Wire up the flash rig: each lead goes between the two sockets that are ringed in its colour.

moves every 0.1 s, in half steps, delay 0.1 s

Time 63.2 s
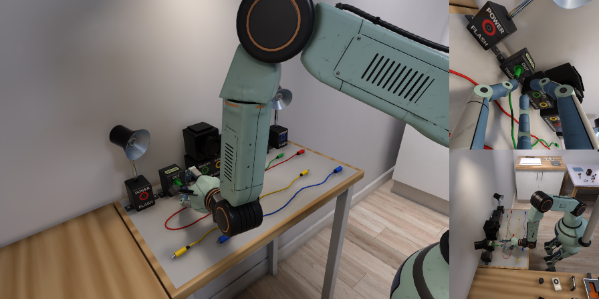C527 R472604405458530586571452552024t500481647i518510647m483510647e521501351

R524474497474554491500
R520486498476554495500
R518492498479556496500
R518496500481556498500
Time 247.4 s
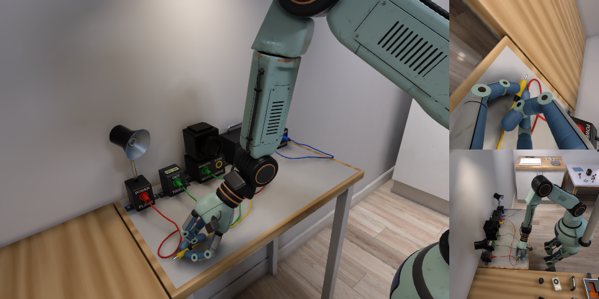C527 R470615360429567477442463572013t500484639i482490595m495505643e537489364

R535452531497548507500
R543462540497552507500
R549470549497554507500
R553476556497554507500
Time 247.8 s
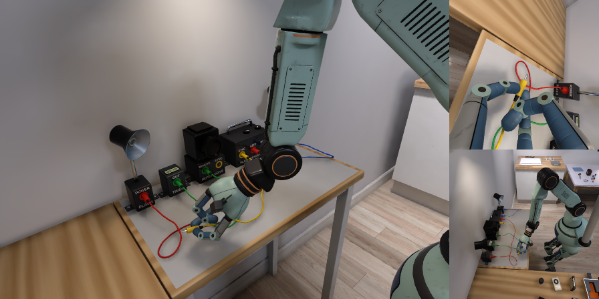C527 R479606369423563504474463589013t500484639i482490595m495505643e543481361

R552480562497554507500
R550484571495554505500
R547486578493554506500
R540490583491552504500
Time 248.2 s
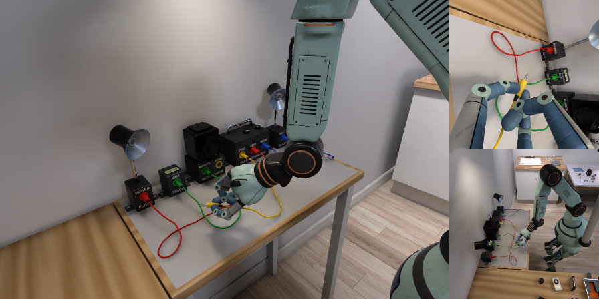C527 R490602385427560531513467593013t500484639i482490595m495505643e548478361

R533494589489552504500
R526496595486550503500
R521500598484548503500
R517506597480546502500
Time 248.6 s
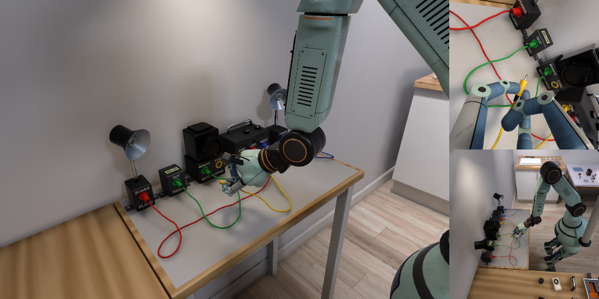C527 R497601406440563549546477586013t500484639i482490595m495505643e551477364

R510514596476546503500
R502524594474546502500
R498532586472542502500
R497536564478530501500
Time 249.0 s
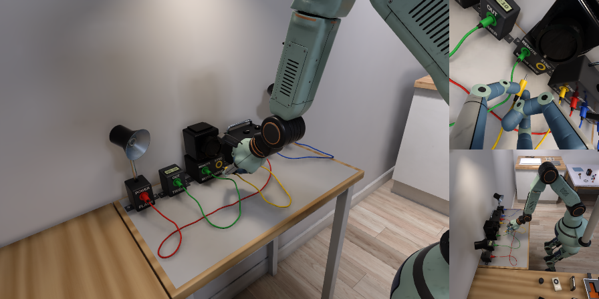C527 R499606425456572553572493569013t500484639i482490595m495505643e551481370

R501534543485518499500
R500522520494508499500
hold
R500498500
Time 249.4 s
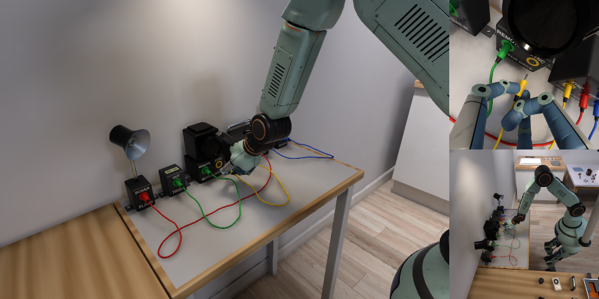C527 R499611431460576552578498563013t500484639i482490595m495505643e550485373

hold
R500500500
hold
R495500505498502498500
R489498515495502497500
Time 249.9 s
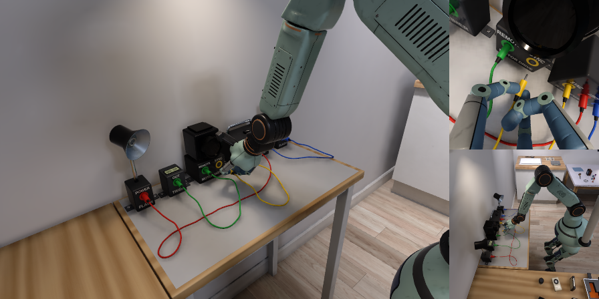C527 R499611431460576552578498563013t500484639i482490595m495505643e550485373

R483498518495500497500
R481498518495500497500
R485500515
R490500510498500498500
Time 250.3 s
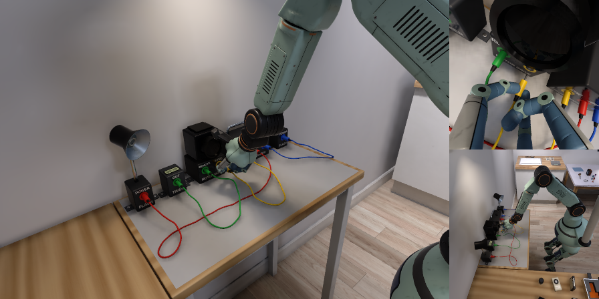C527 R495611435462578549578498563013t500484639i482490595m495505643e549486374

R495500507
R495500505
R493500508
R493498508
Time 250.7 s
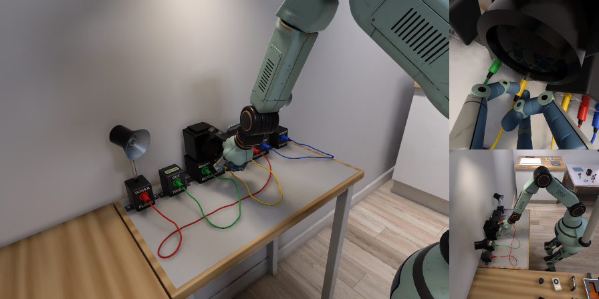C527 R494611437463579549578498563013t500484639i482490595m495505643e549487375

R495500507
R497500505
hold
hold
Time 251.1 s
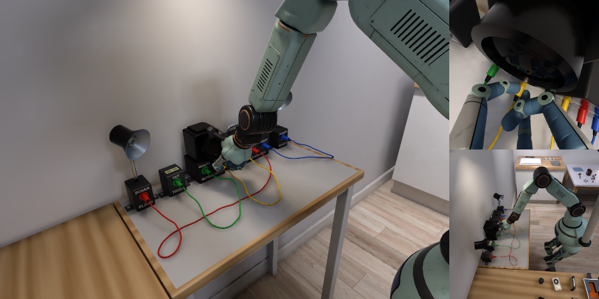C527 R493611437463579549578498563013t500484639i482490595m495505643e549487375

R497500505
R495498507502502500500
R496498509
R494500509t500503501
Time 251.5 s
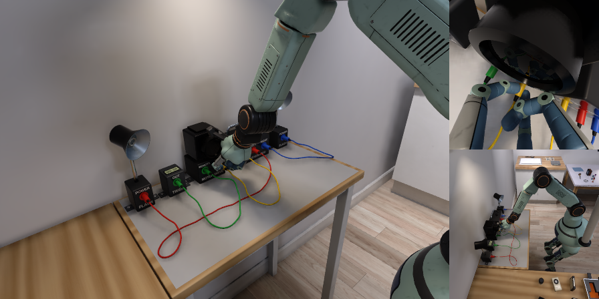C527 R493611438463579549578498562013t500484639i482490595m495505643e548487375

Rt500507498
Rt500511494
Rt500514492m510487492
Rt500515491m510487491
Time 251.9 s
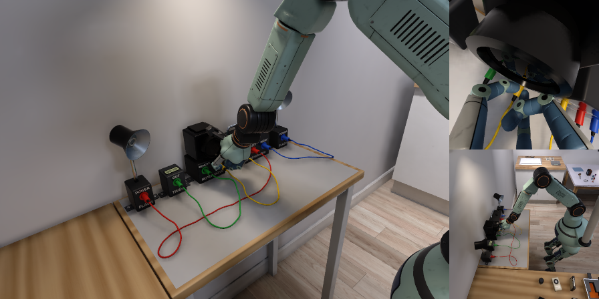C527 R493611438463579549578497562013t500483640i482490595m494503643e548487375

Rt500503496m496500500
Rt500495498m491504499
Rt500489499m490503499
Rt500487499m490503499
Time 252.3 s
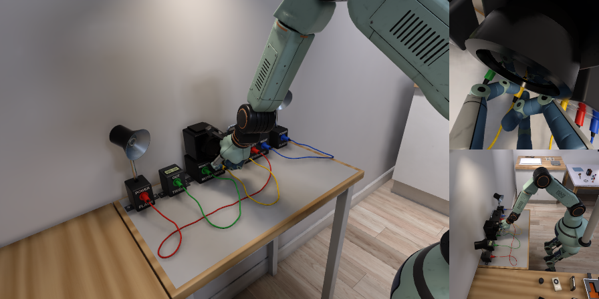C527 R492611439463579550578497562018t500482638i482490595m489506643e548488375

Rt500496501m487507502
Rt500504501m491506503
Rt500507502m495504504
hold
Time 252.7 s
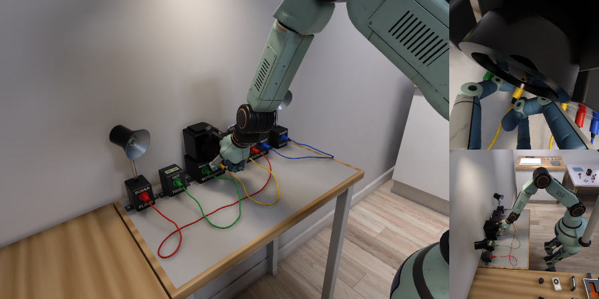C527 R492611439463579550578497562031t500476639i482490595m477512645e548488375

hold
hold
R504496491515492505500
R506494482532484507500
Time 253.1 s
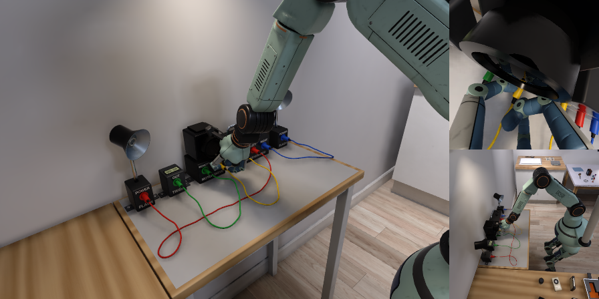C527 R492611439463578551578497562029t500480640i482490595m476513647e548488375

R505492476543482509500
R507492476547482508500
R507492476549482508500
R508492478551484508500
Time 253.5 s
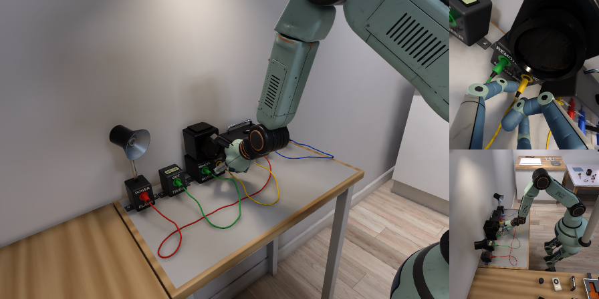C527 R494608434451557566570480569029t500480640i482490595m477513647e544491375

R509494476550486506500
R510494478550490506500
R508496480546492504500
R505496485538494504500
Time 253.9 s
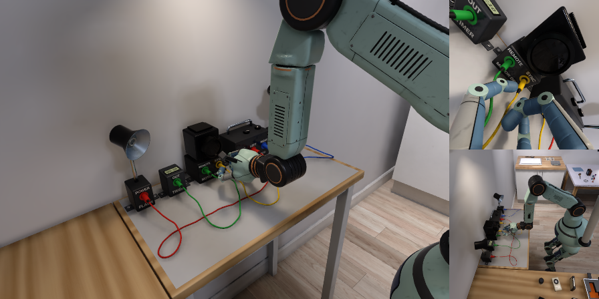C527 R495606429442529576565459564029t500480640i482490595m477513647e537503379

R502498491521498502500
R502500498508500500500
hold
hold
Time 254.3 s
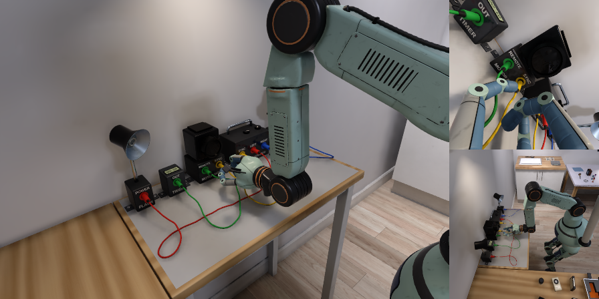C527 R496605428441518578564451560029t500480640i482490595m477513647e535507380

Rt500503500i501500510m502499500
Ri505503514
Ri508504517
Ri509505517
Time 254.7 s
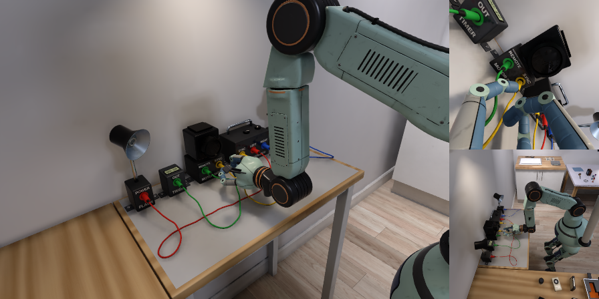C527 R496605428441518579564451559025t500482640i484491605m478512647e535507380

Rt500500501i511506516
Ri512507515
Ri513508514
Ri515509513
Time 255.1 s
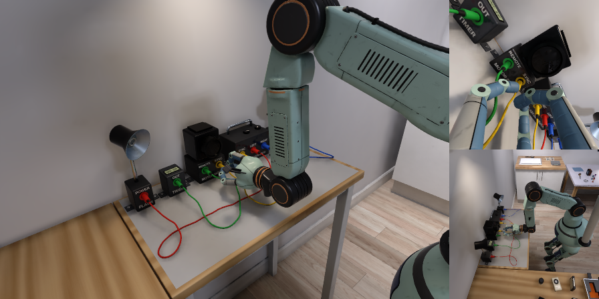C527 R496605428441518579564451559015t500482641i497498625m478512647e535507380

Ri514508511
Ri512507509
Ri508505507
Rt500499501i506504506
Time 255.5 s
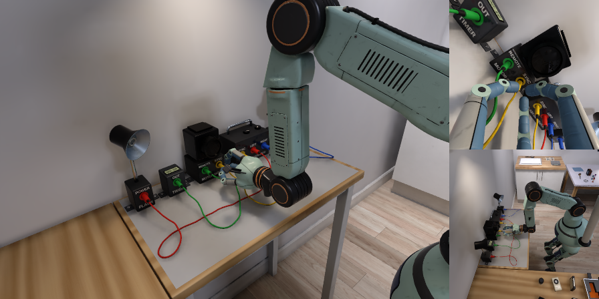C527 R496605428441518579564451559022t500483641i513507638m478512647e535507380

R502504500t500497506i507504507m505498500
R507524503t500495505i505502505
R511540506t500498504i502501503m505498500
R508534507t500503501i498499501m505497500
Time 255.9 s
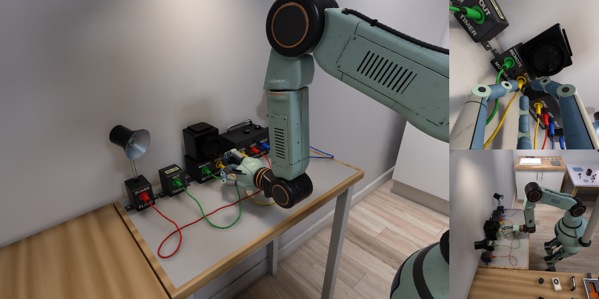C527 R497609428441518579564451559027t500479646i520512646m482511647e534512382

R503516503i497498500m504497500
R500506500t500505500i496498500m505497500
Rt500505500i496498500m505497500
Rt500505500i496498500m505497500
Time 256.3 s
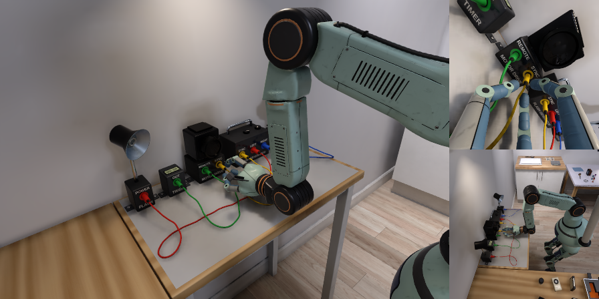C527 R497612429441518579564451559018t500483647i517510646m487507647e534514383

Rt500505500i496498500m505497500
Rt500505500i496498500m505497500
R498498500t500505500i496498500m505497499
Rt500505500i496497500m506497499
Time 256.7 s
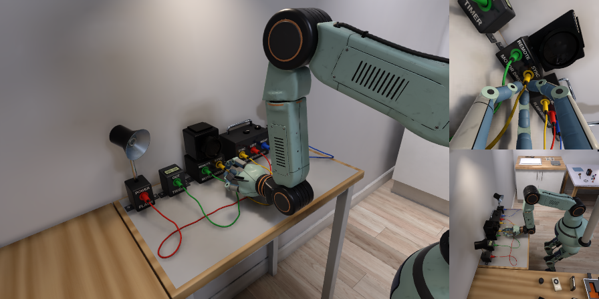C527 R497612429441518579564451559007t500489647i512507647m492504647e534514383

R498500502t500506500i496497500m506497499
R497500505t500507499i496497500m502499499
R495498507t500502499i495497500
R496496511i495497500
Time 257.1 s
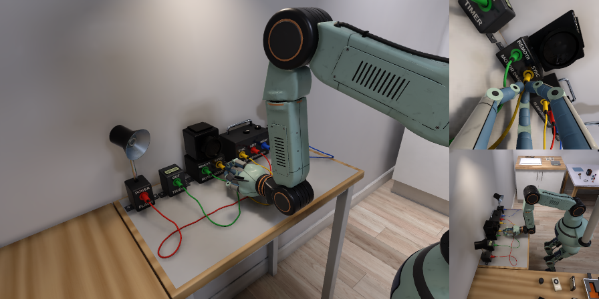C527 R497612429441518578564451559001t500492648i508505647m493506648e534514383

R497498513i495497500
R495500513t500508496i492496496m509494495
R491500514t500522487i478489483m524486482
R489500517t500532478i467482468m536480466
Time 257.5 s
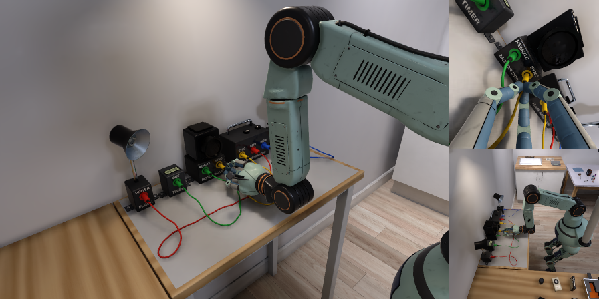C527 R497612430441518578564451559000t500491648i506502647m492504648e534513383

R489500517t500534474i464479461m537478460
R489500517i464479462m535478462
R487500517t500531476i465480464
hold
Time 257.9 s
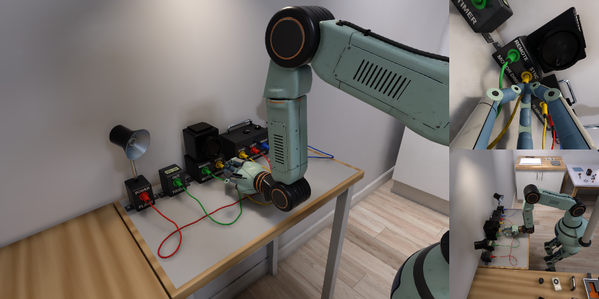C527 R496612431441518578564451560000t500495646i505502645m496506646e535513383

hold
hold
R492500510t500527480i469482469m531479467
R493500508t500508492i487493488m513489486
R495500505t500484499i511507499m487504498
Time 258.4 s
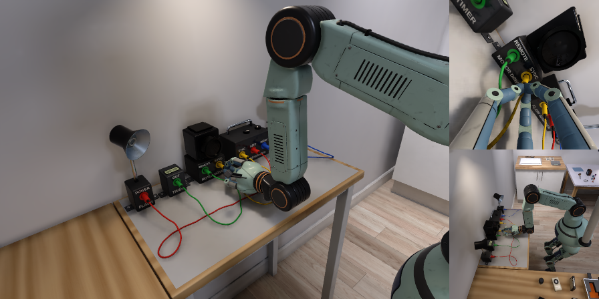C527 R496612431441518578564451559000t500494646i505502645m496506646e535513383

R498498500t500477501i521512502m478509501
R502482489498500498500t500474503i524515504m476511502
R510462478492500493500t500480501i516510503
R518440468485500489500i506504501m494503501
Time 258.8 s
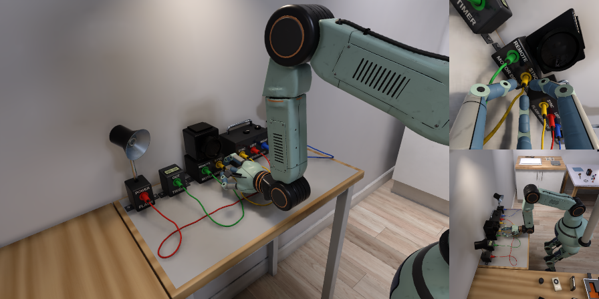C527 R496609430441520578563451560041t500470646i524514646m476514646e536507381

R521424463480500484500t500501500i500501500m500500501
R525418462475500481500t500505500i499499500m502499500
R527418464475500481500t500506501
R529422463475500481500
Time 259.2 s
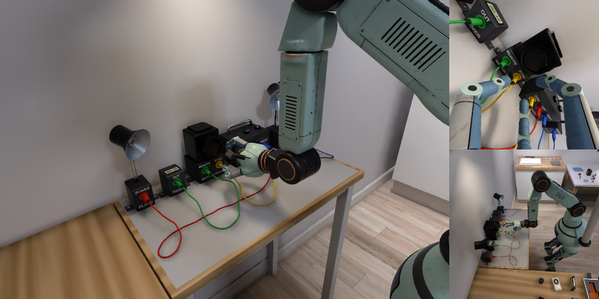C527 R501593422444538574558454568046t500468646i527515647m473515647e550480367

R529430463478500482500
R524442468481500486500
R516460478486500491500
R508480490493500495500
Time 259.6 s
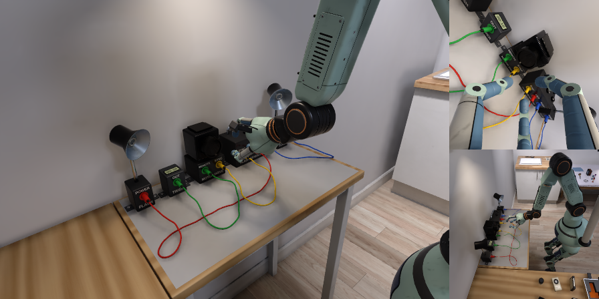C527 R507580415449555567553458574044t500470647i526515647m474515646e566464352

R502494498
hold
hold
hold
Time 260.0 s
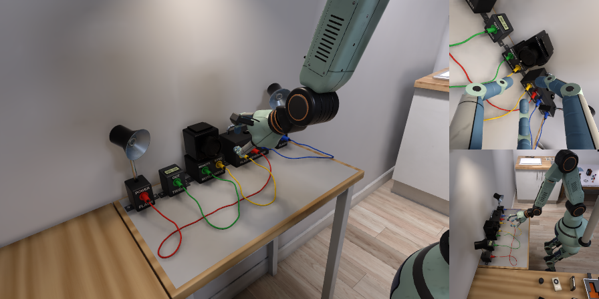C527 R508578414450557566552459575044t500470647i526515647m474515646e568463351

hold
hold
hold
hold
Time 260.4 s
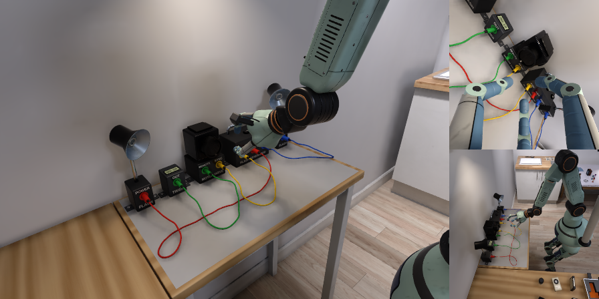C527 R508578414450557566552459575044t500470647i526515647m474515646e567464351

hold
hold
hold
hold
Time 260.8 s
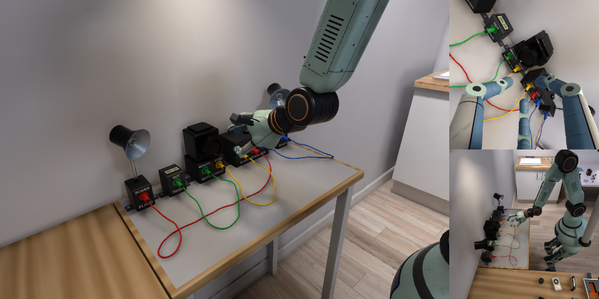C527 R508578414450557566552459575044t500470647i526515647m474515646e567464351

done
